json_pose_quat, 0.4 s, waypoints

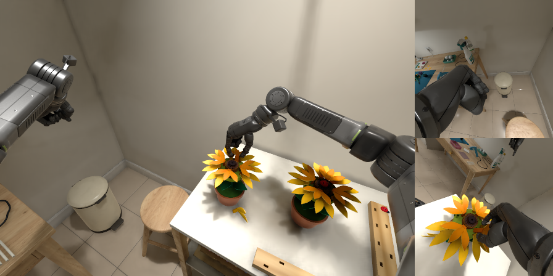R 508 -253 1003, -7 5 -100, 37 93 2, 12, tips 15 28 124, 15 66 126, 6 43 74, -10 40 67, -21 39 60. L 730 276 1097, 31 -14 -94, -37 -93 2, 0, tips 21 -44 80, 18 -47 124, 6 -44 74, -10 -40 67, -22 -39 60. Base. Head -16 39. Camera 79 -25 1464, 74 -21 -64, -28 -96 0
{"right": {"position": [0.508, -0.253, 1.003], "rotation": [0.040, -0.190, -0.981, -0.019], "gripper": 0.012, "thumb": [0.015, 0.028, 0.124], "index": [0.015, 0.066, 0.126], "middle": [0.006, 0.043, 0.074], "ring": [-0.010, 0.040, 0.067], "little": [-0.021, 0.039, 0.060]}, "left": {"position": [0.730, 0.276, 1.097], "rotation": [0.041, 0.968, -0.184, 0.167], "gripper": 0.000, "thumb": [0.021, -0.044, 0.080], "index": [0.018, -0.047, 0.124], "middle": [0.006, -0.044, 0.074], "ring": [-0.010, -0.040, 0.067], "little": [-0.022, -0.039, 0.060]}, "base": [0.000, 0.000, 0.000], "head": [-0.281, 0.682]}

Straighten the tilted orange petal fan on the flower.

{"right": {"position": [0.509, -0.254, 0.997], "rotation": [0.039, -0.189, -0.981, -0.019], "gripper": 0.008, "thumb": [0.015, 0.030, 0.124], "index": [0.016, 0.063, 0.126], "middle": [0.006, 0.044, 0.074], "ring": [-0.010, 0.040, 0.065], "little": [-0.021, 0.039, 0.059]}, "left": {"thumb": [0.021, -0.044, 0.081], "index": [0.018, -0.048, 0.125], "middle": [0.006, -0.043, 0.074]}}
